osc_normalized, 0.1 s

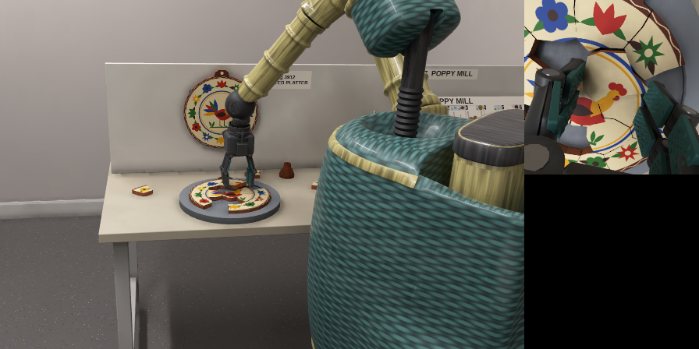R 687 -260 56, 0 1 -100, -57 -82 0, 61. Base. Camera -399 946 711, 59 -72 -36, -76 -65 4

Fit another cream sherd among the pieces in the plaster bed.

[0.006, 0.002, -0.011, 0.000, 0.001, 0.007, 0.05, 0.000, 0.000, 0.000]
